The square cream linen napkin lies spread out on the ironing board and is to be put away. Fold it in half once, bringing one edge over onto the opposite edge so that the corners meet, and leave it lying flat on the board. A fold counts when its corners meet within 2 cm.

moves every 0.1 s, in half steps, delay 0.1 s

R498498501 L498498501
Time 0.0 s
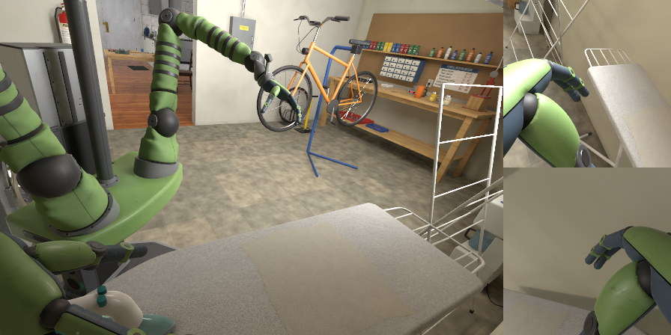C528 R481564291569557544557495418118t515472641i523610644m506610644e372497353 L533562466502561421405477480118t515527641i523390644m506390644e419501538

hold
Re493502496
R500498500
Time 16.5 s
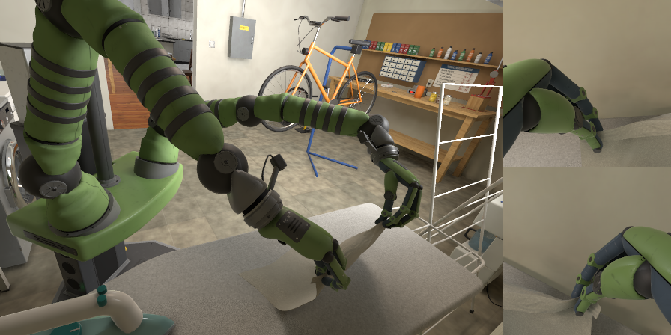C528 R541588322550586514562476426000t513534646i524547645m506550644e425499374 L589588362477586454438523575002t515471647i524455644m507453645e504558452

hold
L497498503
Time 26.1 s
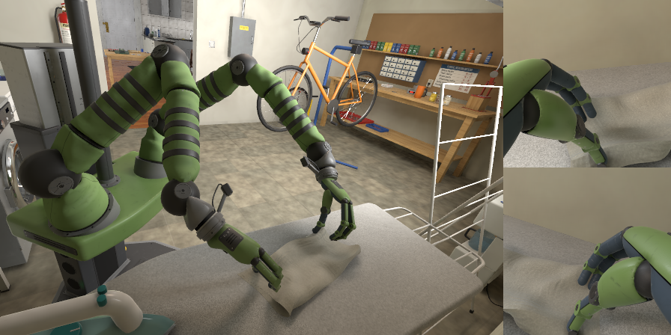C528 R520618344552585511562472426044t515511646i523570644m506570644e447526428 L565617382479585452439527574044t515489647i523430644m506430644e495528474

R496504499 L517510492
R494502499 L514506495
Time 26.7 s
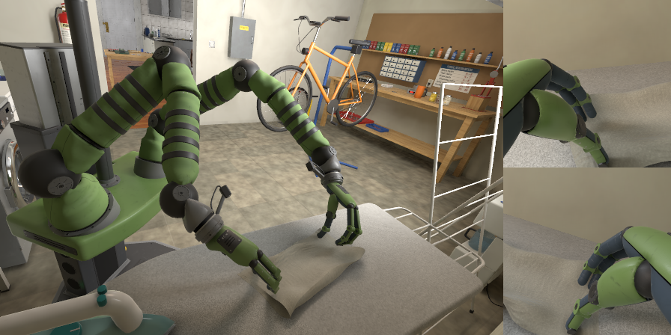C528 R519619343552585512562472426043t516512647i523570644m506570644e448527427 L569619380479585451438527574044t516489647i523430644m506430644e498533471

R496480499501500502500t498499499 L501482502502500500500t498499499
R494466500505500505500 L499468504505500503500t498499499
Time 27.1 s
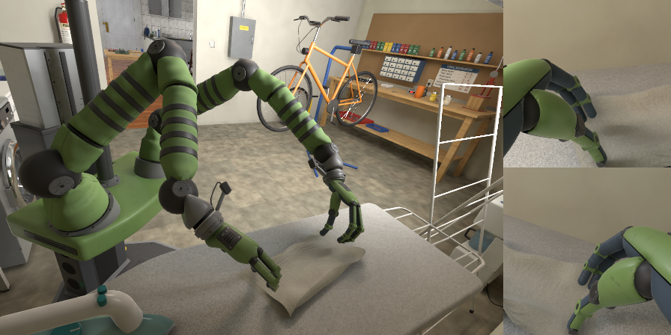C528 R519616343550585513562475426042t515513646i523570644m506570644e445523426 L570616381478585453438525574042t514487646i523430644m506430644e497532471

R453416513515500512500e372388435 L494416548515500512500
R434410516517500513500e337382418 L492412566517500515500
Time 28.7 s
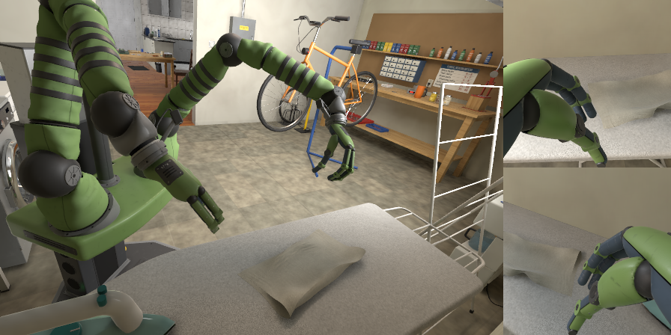C528 R486587353536588530564500423043t515512646i523570644m506570644e392499420 L565587415464588470436500577043t514488646i523430644m506430644e483515480

hold
hold
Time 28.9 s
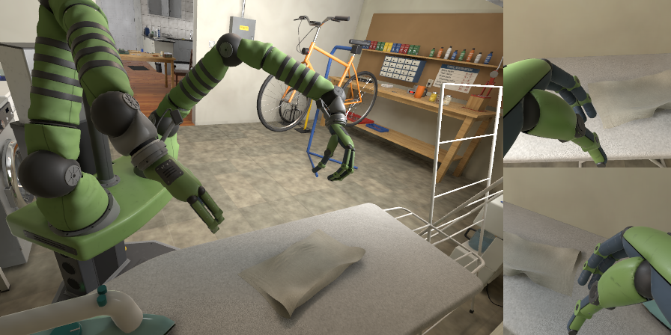C528 R486587353536588530564500423043t515512646i523570644m506570644e392499420 L565587415464588470436500577043t514488646i523430644m506430644e483515480

hold
hold
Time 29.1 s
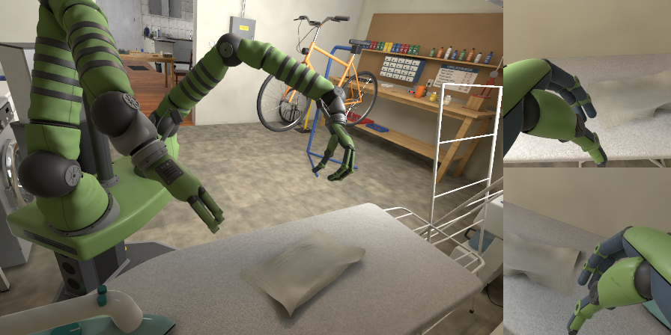C528 R486587353536588530564500423043t515512646i523570644m506570644e392499420 L565587415464588470436500577043t514488646i523430644m506430644e483515480

hold
hold
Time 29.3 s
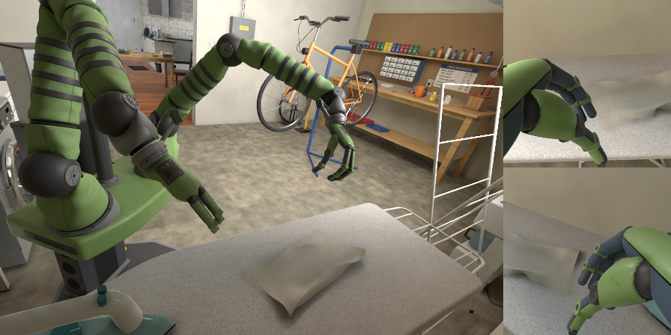C528 R486587353536588530564500423043t515512646i523570644m506570644e392499420 L565587415464588470436500577043t514488646i523430644m506430644e483515480

hold
hold
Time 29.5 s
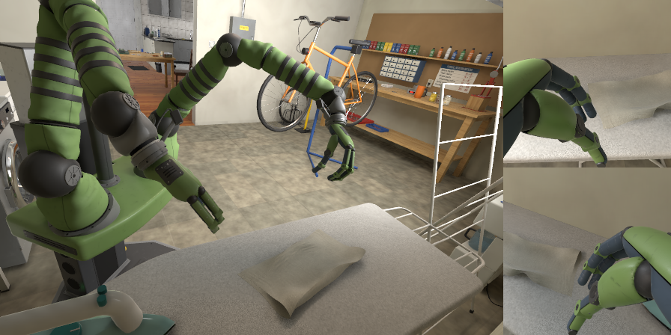C528 R486587353536588530564500423043t515512646i523570644m506570644e392499420 L565587415464588470436500577043t514488646i523430644m506430644e483515480

hold
hold
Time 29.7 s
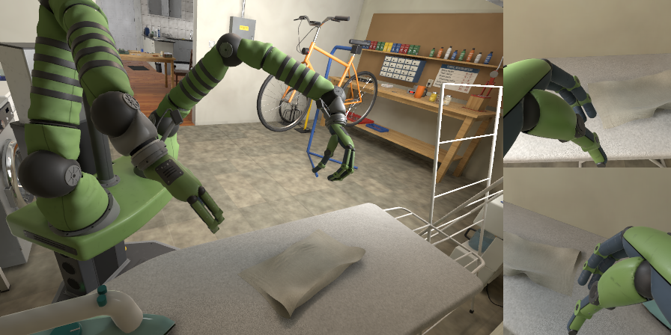C528 R486587353536588530564500423043t515512646i523570644m506570644e392499420 L565587415464588470436500577043t514488646i523430644m506430644e483515480

done
